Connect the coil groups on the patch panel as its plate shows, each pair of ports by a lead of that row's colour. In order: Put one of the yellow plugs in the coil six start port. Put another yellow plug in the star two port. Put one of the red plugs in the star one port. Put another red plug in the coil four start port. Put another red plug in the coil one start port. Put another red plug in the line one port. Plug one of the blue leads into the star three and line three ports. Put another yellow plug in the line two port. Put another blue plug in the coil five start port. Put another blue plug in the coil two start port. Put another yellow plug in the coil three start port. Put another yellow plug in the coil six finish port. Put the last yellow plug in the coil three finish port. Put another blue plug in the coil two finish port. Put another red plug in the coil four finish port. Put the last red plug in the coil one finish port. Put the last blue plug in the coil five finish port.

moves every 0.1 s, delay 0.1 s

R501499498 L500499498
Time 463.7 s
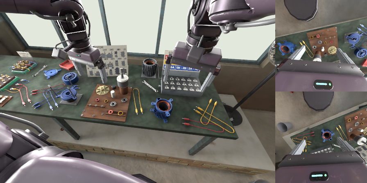C547 R541567322500600500409500541110e561482239 L456579345500600500409500540110e409497285 E524547

B502497502
B508490508
R501500499 L502499499 B516480516
B524470524
B530462530
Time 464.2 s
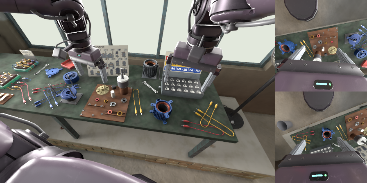C547 R542567322501600500409501541110e561482239 L457579345500600500409500541110e410497286 E524547

B535456535
B538453538
B540451539
B539452538
B537455537
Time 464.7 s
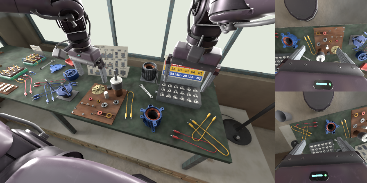C547 R541567322500600500409500541110e558482238 L456579345500600500409500540110e407497286 E524547

B533460533
B528466528
B521474521
B513483514
B505492506
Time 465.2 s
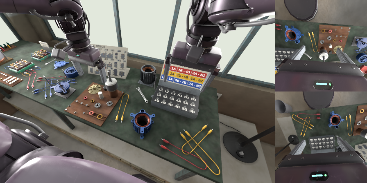C547 R541567322500600500409500541110e558482238 L455579344500600500409500540110e407497284 E524547

hold
hold
hold
hold
hold
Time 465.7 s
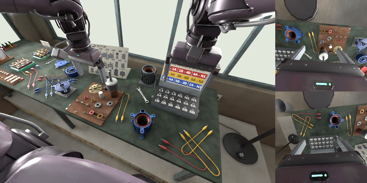C547 R541567322500600500409500541110e561482240 L456579345500600500409500540110e410497285 E524547

hold
hold
hold
hold
R503500498501509501460 L501499499500500500460
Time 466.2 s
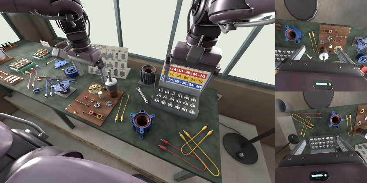C547 R541567322500600500409500541110e561482240 L456579345500600500409500540110e409497285 E524547

R506500498502519502460 L501499499500500500460
R509500497503530504460e526504501 L501499498500500500460
R511499497504539506500e542510505
R513500496503542507460e550516509 L501499498500500500460
R515501496502542507460e547519508 L501499499500500500460
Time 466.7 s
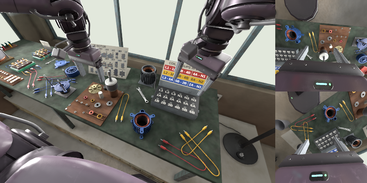C547 R545567321494600506441492580078e573484239 L456579345500600500409500540081e409497285 E524547

R515501496501542508460e539517502 L500499499500500500460
R515501496501542508460e532515497 L500499499500500500464
R516502495500542509460e530515494 L500499498
R517504495499541510465
R519505495499541511500
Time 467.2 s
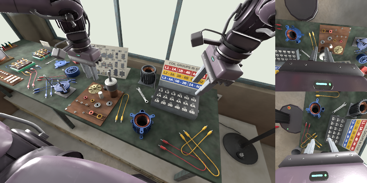C547 R553569320487598515518487598037e595493239 L456579345500600499409501540024e409497285 E524547

R520506495499541512500
R522506495498541513500
R523507495497540514500
R525509494496539514500e523521484
R526510494495539515500e521521482
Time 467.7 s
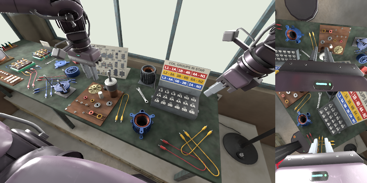C547 R565572318478594525582504557023e611504232 L455579345500600499409501540024e409497285 E524547

R526510494495539516500
R526510493494539516500
R527510494493538517500
R527510494493537517500
R526510494492537518500
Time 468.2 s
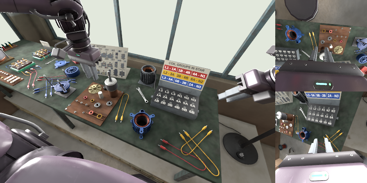C547 R579578315471590533593535487023e622518221 L455579345500600499409501540024e409497285 E524547

R526510494492537519500e510522480
R526510494491536520500e508520480
R526510494491536520500e506520482
R526510494490535520500
R526509494489534521500
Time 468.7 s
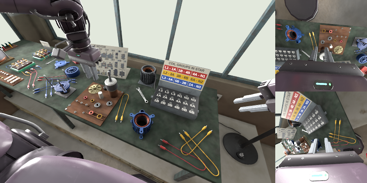C547 R594584312464584541544554428023e628531209 L455579345500600499409500540024e409497285 E524547

R526510494489534523500
R526510495489533523500
R525509495488531522500
R523508495489528521500
R516506496492521515500
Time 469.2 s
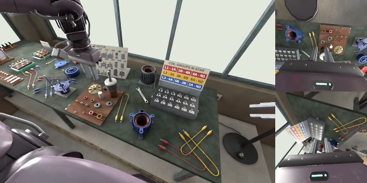C547 R608590310457577548471539413023e629541201 L455579345500600499409500540024e408497285 E524547

R509504497495513509500
R504501498498506505500
hold
hold
hold
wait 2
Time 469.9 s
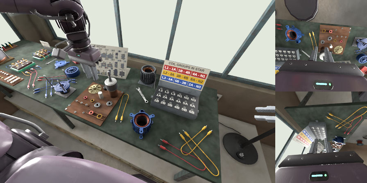C547 R612592309456574551452528417023e629544198 L455579345500600499409500540024e409497285 E524547

R498498499 L498499498
hold
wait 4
L498499500501500500500
L496499501501500499500
L493498501501500498500
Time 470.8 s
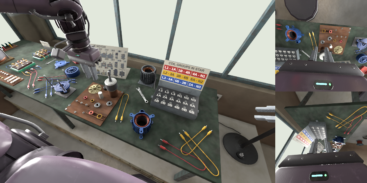C547 R612591309456574551452529417023e629544198 L455579345500600500409500540024e408497285 E524547

L490497502502500497500
L489497503502501496500
L487497504502501495500e490506491
L485497504503501494500e488507489
L484497504503502493500e485511489
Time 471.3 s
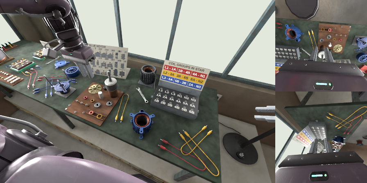C547 R612591309456574551452529417023e629544198 L450577347507600503409505541024e403500281 E524547

L484499504503502492500e484514490
L484501504504503492500
L485502504504504491500
L487504504504504491500
L489506504505505490500e482524493
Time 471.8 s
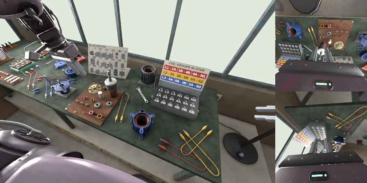C547 R612591309456574551452529417023e629544198 L442577349522597508413516547024e393509274 E524547

L492508504505507490500e481528494
L495511504506509490500e484530497
L500512504506509490500e486530499
L505512505506510490500e487531502
L509513506507512490500e490531506
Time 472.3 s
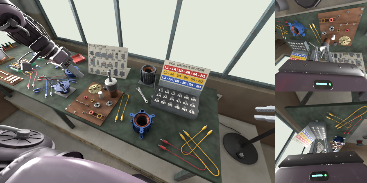C547 R612591309456574551452529417023e629544198 L439583352542590513425527560024e384524271 E524547

L513514506508513490500e492532508
L518512506508514491500e494530511
L522511506509515492500e497528514
L525510506510515493500e501527517
L528508506510516494500e502524520
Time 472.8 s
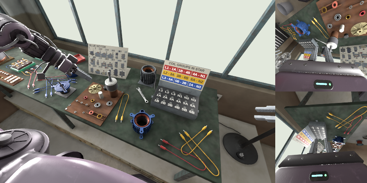C547 R612591309456574551452529417023e629544198 L447590356561578512448528581024e381540275 E524547

L530506506510516495500e504519522
L530505506511516496500e506515522
L530503505512516497500e507513522
L529501504512516498500e508509522
L527500503511515499500
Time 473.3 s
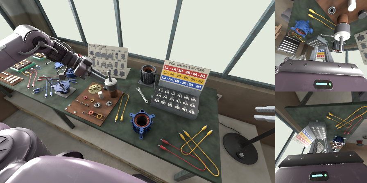C547 R612591309456574551452529417023e629544198 L463594360571571507478513597024e383550286 E524547

L525499503511514500500
L523498503511514501500
L520498503511513501500e510499518
Re499497502 L517497503511512502500e509494516
L515496503510511502500e508493514
